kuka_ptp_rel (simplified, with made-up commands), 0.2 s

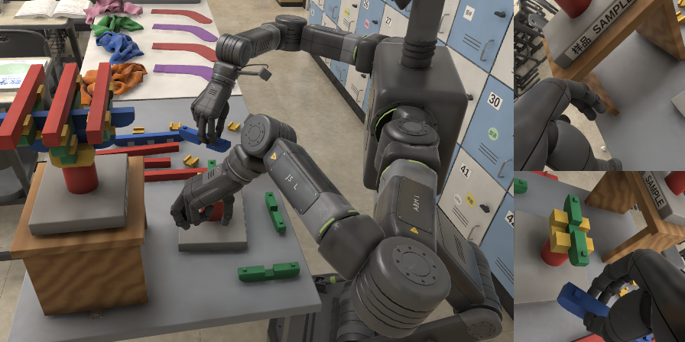R joints 92 28 -82 102 87 -61 1, 453 28 968, 3 -1 -100, 30 95 -1, 15, tips 15 31 125, 24 60 126, 6 61 125, -10 43 56, -22 41 51. L joints 93 88 -76 137 65 -83 65, 376 350 993, 1 0 -100, -96 -27 -1, 57, tips 15 -11 125, 24 -83 125, 6 -83 126, -10 -40 66, -21 -39 59. Torso joints 258. Base. Camera 187 936 1571, 13 -79 -60, -98 -20 5

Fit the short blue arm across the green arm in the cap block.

R: PTP_REL {A1 0.59, A2 -4.91, A3 1.48, A4 -2.24, A5 3.56, A6 -1.64, A7 -6.12}
R: GRIP(0.4)
L: GRIP(57.5)
